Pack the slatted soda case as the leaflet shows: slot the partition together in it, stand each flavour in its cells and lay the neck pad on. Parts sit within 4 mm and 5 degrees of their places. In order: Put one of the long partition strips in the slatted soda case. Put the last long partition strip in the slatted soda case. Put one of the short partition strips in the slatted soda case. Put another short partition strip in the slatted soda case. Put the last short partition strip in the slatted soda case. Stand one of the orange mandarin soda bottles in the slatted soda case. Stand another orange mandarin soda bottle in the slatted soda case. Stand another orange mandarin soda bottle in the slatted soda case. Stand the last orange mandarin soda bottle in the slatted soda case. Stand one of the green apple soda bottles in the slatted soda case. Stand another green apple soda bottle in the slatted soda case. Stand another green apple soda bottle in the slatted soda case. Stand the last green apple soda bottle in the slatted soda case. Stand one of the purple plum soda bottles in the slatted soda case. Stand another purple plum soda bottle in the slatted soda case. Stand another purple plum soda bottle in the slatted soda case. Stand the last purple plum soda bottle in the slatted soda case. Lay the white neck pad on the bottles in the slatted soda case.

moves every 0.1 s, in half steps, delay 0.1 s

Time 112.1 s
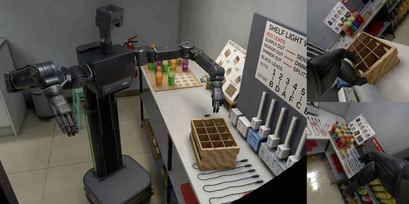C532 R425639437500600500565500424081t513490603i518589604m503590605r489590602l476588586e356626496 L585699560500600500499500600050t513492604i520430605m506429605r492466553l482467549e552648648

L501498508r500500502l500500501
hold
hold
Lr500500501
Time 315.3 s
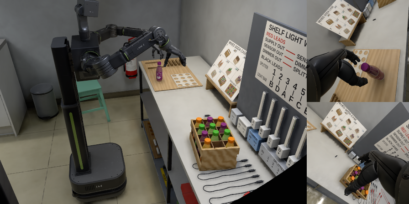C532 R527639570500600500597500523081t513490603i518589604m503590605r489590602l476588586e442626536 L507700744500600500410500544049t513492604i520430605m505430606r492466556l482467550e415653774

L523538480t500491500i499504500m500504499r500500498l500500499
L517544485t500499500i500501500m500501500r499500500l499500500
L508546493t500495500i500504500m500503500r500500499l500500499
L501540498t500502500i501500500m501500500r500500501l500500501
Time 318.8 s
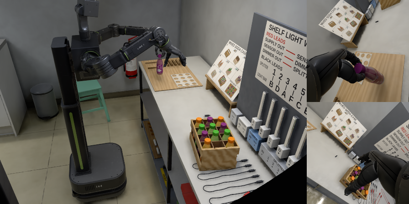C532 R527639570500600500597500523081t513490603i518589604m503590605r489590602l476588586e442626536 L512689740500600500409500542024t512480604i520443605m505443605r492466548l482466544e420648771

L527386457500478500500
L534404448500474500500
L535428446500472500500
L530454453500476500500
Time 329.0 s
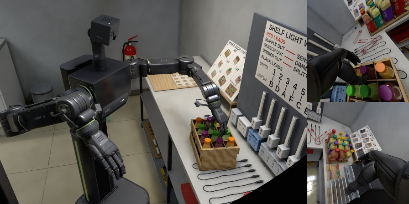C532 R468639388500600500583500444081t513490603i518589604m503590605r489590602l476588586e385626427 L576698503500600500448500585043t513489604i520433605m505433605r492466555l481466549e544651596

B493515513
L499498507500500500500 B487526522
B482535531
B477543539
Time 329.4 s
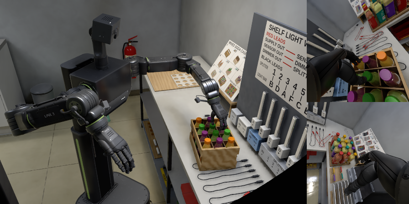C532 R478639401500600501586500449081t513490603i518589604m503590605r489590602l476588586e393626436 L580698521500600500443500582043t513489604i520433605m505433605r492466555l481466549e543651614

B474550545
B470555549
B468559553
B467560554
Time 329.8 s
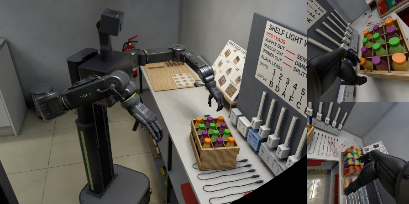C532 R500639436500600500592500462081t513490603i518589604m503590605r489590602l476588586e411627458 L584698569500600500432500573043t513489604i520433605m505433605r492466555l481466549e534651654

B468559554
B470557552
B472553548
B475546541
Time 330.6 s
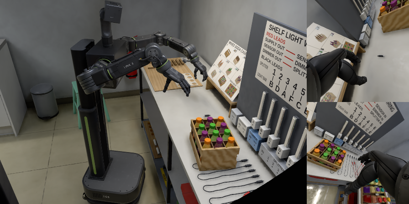C532 R525638499500600500599500484081t513490603i518589604m503590605r489590602l476588586e434626499 L576698648500600500417500556043t513489604i520433605m505433605r492466555l481466549e508651718

B499507506
B500515511
B500527520
B499538530
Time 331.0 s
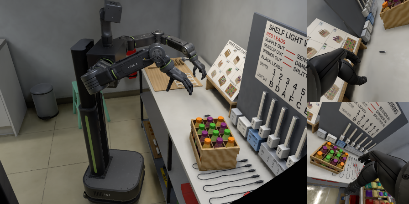C532 R530640505500600501599500487081t513490603i518589604m503590605r489590602l476588586e439626506 L576698657500600501415499553043t513489604i520433605m505433605r492466555l481466549e506651728

B497548538
B496557545
B496563549
L497498497 B496566552
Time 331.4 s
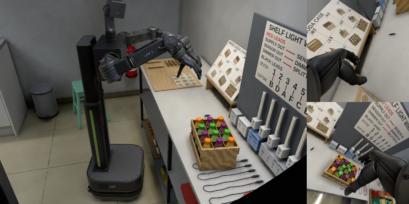C532 R546639546500600500600500500081t513490603i518589604m503590605r489590602l476588586e455626532 L572698701500600500409500542043t513489604i520433605m505433605r492466555l481466549e494651761

B495567554
B495567554
B495564551
B496559547
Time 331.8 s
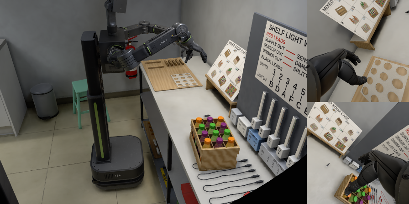C532 R558639594500600500599500515081t513490603i518589604m503590605r489590602l476588586e471627566 L560698752500600500404500527043t513489604i520433605m505433605r492466555l481466549e474651798

B497552541
B498543534
B498532526
B499520517
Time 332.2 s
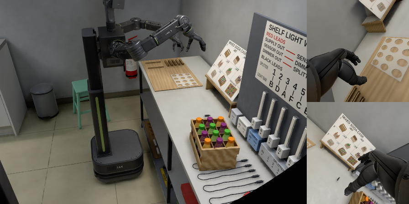C532 R562638628500600500597500525081t513490603i518589604m503590605r489590602l476588586e478626591 L548698785500600499402500517043t513489604i520433605m505433605r492466555l481466549e458651821

hold
hold
hold
hold
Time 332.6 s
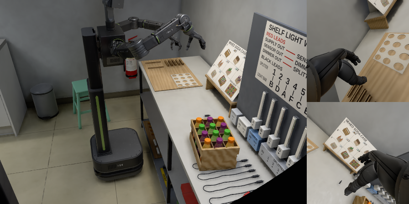C532 R563639630500600500596500526081t513490603i518589604m503590605r489590602l476588586e479627594 L547698787500600500401500516043t513489604i520433605m505433605r492466555l481466549e456651824

hold
hold
Lt500501500i500499500m500501500
Lt500505501i498493501m499508497
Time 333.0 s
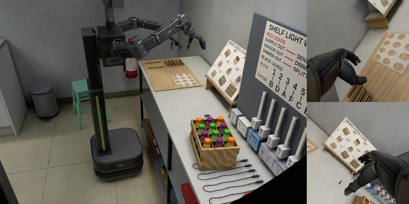C532 R562639631500600500596500526081t513490603i518589604m503590605r489590602l476588586e479626594 L547698788500600500401500516043t513489604i520433605m505433605r492466555l481466549e455651824

Lt500513501i496485501m499524482
Lt500518500i495481499m500529466
Lt500517498i494485497m500521463
Lm501508478
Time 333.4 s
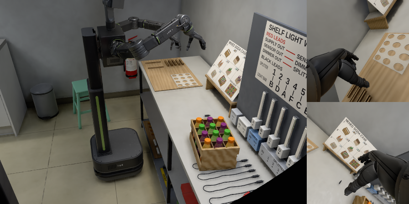C532 R562639630500600500596500526081t513490603i518589604m503590605r489590602l476588586e479626594 L547698787500600500401500516055t513506605i515414605m505462574r492466555l481466549e456651824

Lm501502491
Lm500500496
hold
Rm500499500
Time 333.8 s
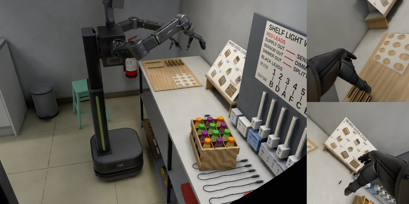C532 R562639630500600500596500526081t513490603i518589604m503590605r489590602l476588586e479626594 L547698787500600500401500516061t512511603i513411604m505463563r492466555l481466549e456651824

Ri498500500m500487500r500493501l500499501 Lm500500499
Ri497500500m500460488r500468497l501483506
Ri496500500m501453471r501447476l505456499
Ri497500500m502463460r502453458l506447476
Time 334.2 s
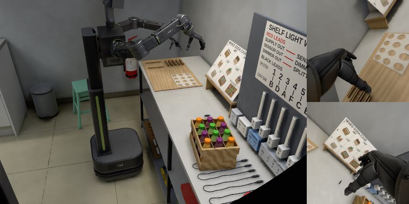C532 R562639630500600500596500526069t513490603i515589604m503553595r490558599l478570592e479626594 L547698787500600500401500516061t512511603i513411604m505463563r492466555l481466549e456651824

Rm502483468r502475461l504463460
Ri499500500r500495476
Rr500499493l500501485
Rr500500495l500501495
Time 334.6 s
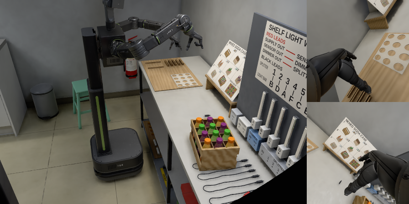C532 R562639630500600500596500526061t513489603i513589604m505536563r491534559l482533553e479626594 L547698787500600500401500516061t512511603i513411604m505463563r492466555l481466549e456651824

R500502513500508503500t500505501i500495501 L499500502499492502500t500495501i500505501l501501501
R504510534501524506500t500509500i500489498 L500504500499478504500t500491500i500510499
R508520560501540511500t500510497 L503510500497462507500t500490497i500510497
R510532580503552515500i500494495 L506516499494450511500i500507495
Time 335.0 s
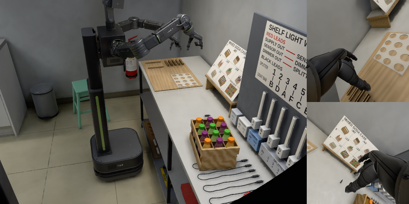C532 R563640635497600501599503515047t513498604i513578603m505536563r492533556l482533551e481624596 L547699787498600499400498506048t513502604i513421603m505463563r492466555l482467550e457651823

R511544591505558517500t500505494i500497495 L506520499493442512500t500495494i500504495
R512556597506562518500t500506500i500495499m500500499r500500499l501500499e549450567 L507524498492438514500t500496500i500503500
R511566598508562519500t501517499i501484498m500500498r500500498l501500498e552454575 L505524494492436514500t500492499i500507499m500500498r500500498l500500499
R509576600509562520500t500503499i500498500m500500499r500500499l501500500e557462582 L508526491490436515500t498499498i500500499m501500500r500501500l500500501
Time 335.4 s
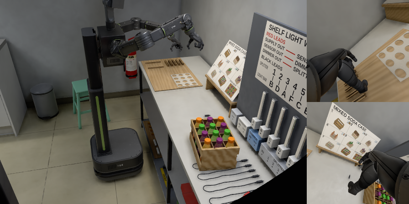C532 R565649651487599507597514480035t513506601i513571600m505536562r492533555l482533550e489615606 L548703787491599492405489471039t513496600i513426601m505463562r492466555l482467550e462652819

R508586599511560519500t499497496i499504498r500500501e562478583 L507528488489438514500m501500500r500500501l500500501e542496464
R506592597512558517500t499491497m500500501r500500501l500500501e562492583 L508532486487438516500t500504498m500500501r500500501l500500501e544486461
R504598593513554516500e560504582 L508532486486438514500t501502499e544478458
R503600589513552516500t500498500i500502500 L508534483484438513500e545476454
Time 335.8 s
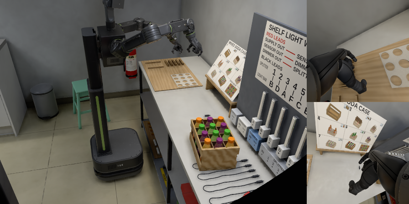C532 R567665668480596519582527450039t512504597i512575598m505536562r492533556l482533550e499613620 L550708784487597480424477440040t512497598i513425599m505463562r492466556l482467551e469650813

R501604585513548516500 L509536482484438513500e546482449
R500606582514546514500 L510538478483438512500e544490448
R499608581514542514500 L510542475482438513500e544502445
R500610580514542511500 L511542473480438512500e540510447
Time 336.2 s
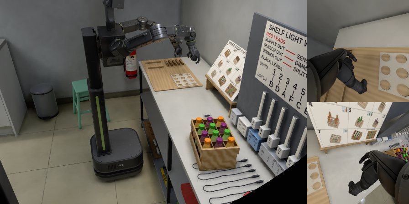C532 R568683684478592532563538432040t512503598i513576599m505536562r492533556l482533550e508617633 L552715780490593465453465419040t513497597i513425599m505463562r492466556l482467550e476648805

R500612577514540511500 L511546470478440511500e537526450
R497612574514538511500 L511548468478440511500e532536451
R495614573515536510500 L509550466477442510500
R495614573515534510500 L510550465477444510500
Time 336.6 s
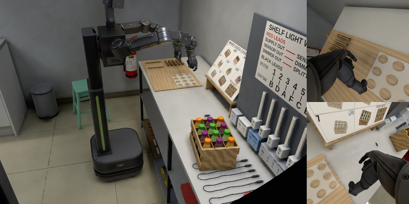C532 R568703697480588544542548423040t512503598i513576599m505536562r492533556l482533550e515627645 L555723775498587451486451414040t513497597i513425599m505463562r492466556l482467550e481652797

R496616572515534510500e529596554 L509546466477448507500
R495616570515534510500 L508542471479454507500
R497608564515532507500 L506532477485466503500
R496592556513528506500 L501518486
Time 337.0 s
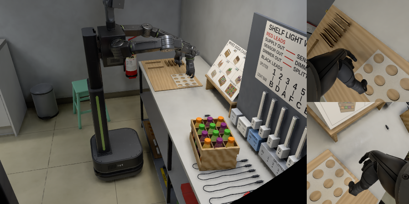C532 R568723710485582555523557421040t512503598i513576599m505536562r492533556l482533550e520643654 L557731769510581442512441420040t513497597i513425599m505463562r492466556l482467550e484660792

R496566540510520503500 L498506493497492500500
hold
hold
R500500500
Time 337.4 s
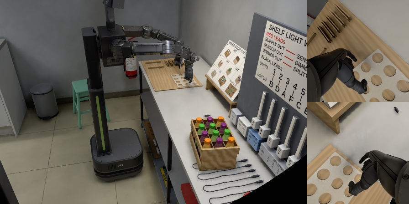C532 R567731715488580559515560422040t512503598i513576599m505536562r492533556l482533550e520650658 L557732768512580441515440422040t513497597i513425599m505463562r492466556l482467550e484660791

R498498499
L497498500
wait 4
L496496499
hold
hold
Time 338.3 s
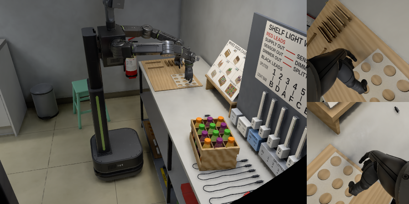C532 R568731715489580559515560422040t512503598i513576599m505536562r492533556l482533550e520650658 L557731768512580441515440422040t513497597i513425599m505463562r492466556l482467550e484660791

hold
B500500499
B504503490
B509507476
B513509468
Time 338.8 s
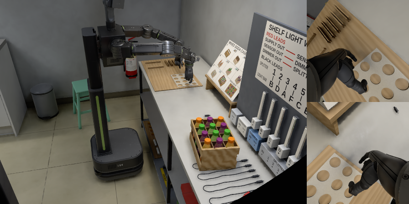C532 R569731712491580560513561421040t512503598i513576599m505536562r492533556l482533550e520650657 L560731765510580441513440421040t513497597i513425599m505463562r492466556l482467550e488660791

B511508474
L498500499
hold
hold
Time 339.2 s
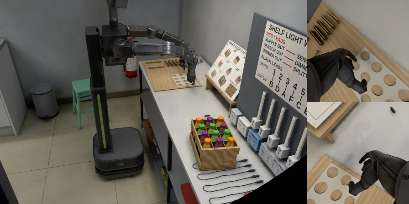C532 R572732708493580560509560421040t512503598i513576599m505536562r492533556l482533550e520649654 L566732761507580440509440421040t513497597i513425599m505463562r492466556l482467550e494660790

hold
hold
hold
hold
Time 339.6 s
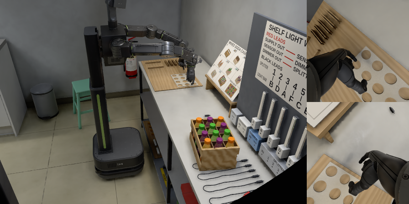C532 R572732707493580560509561421040t512503598i513576599m505536562r492533556l482533550e520650655 L565732761507580440509440421040t513497597i513425599m505463562r492466556l482467550e494660790

hold
hold
R488498518500494500500 L476498517500494500500
R481498536500490500500 L460498534500490500500
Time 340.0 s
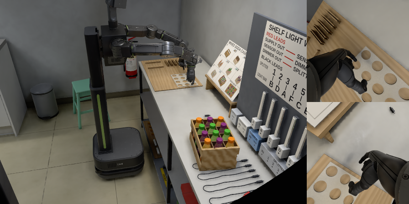C532 R571731708493580560510561421040t512503598i513576599m505536562r492533556l482533550e520650655 L565731761508580440510440421040t513497597i513425599m505463562r492466556l482467550e493660791

R476498550500486500500 L448498548500486500500
R475498547500488500500 L450498547500488500500
R482498532500492500500 L465498531
R492498514500496500500 L480498515
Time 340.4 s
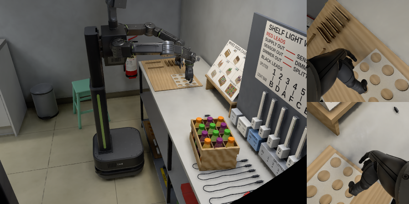C532 R568731716488580559515560422040t512503598i513576599m505536562r492533556l482533550e520650659 L557731769512580441515440422040t513497597i513425599m505463562r492466556l482467550e488658802

R496498502
hold
hold
hold
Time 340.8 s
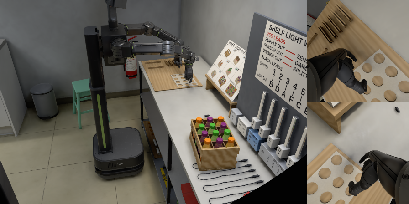C532 R567731716488580559516560422040t512503598i513576599m505536562r492533556l482533550e520650659 L557731769512580441516440422040t513497597i513425599m505463562r492466556l482467550e487658803

R497526507 L500524490
R496550515 L504550483
R496566517e498564534 L503566480
R497558516498500499500e493562525 L503560484
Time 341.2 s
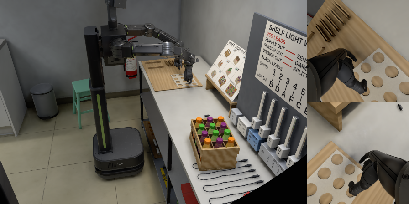C532 R567738718488580559516560422040t512503598i513576599m505536562r492533556l482533550e520655662 L557738767512580441516440422040t513497597i513425599m505463562r492466556l482467550e489662800

R496538512e495548519 L501538486
R493518512e496530515 L500516484500498500500
R493504512 L500504484
R494500513 L500500484
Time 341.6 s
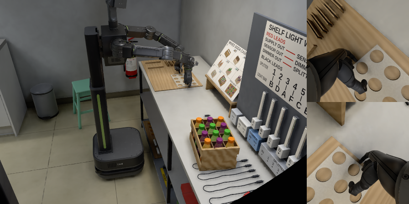C532 R567743721488580558516560421040t512503598i513576598m505536562r492533556l482533550e519661665 L558743765512580441516440422040t513497597i513425598m505463562r492466556l482467550e490665797

hold
hold
Ri500497500
hold
hold
